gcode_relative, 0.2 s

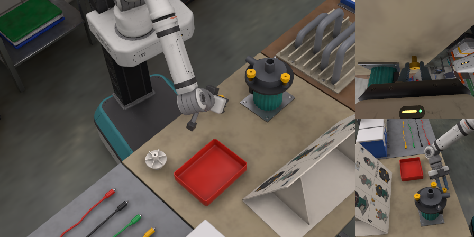R 570 36 33, -31 63 -71, -90 -44 1, 26. Camera 1514 -575 1368, -56 27 -78, 53 84 -9

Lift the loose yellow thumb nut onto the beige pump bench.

G91 G1 X0.2 Y-0.1 Z-0.8 A0.0 B0.0 C0.0 S15.7
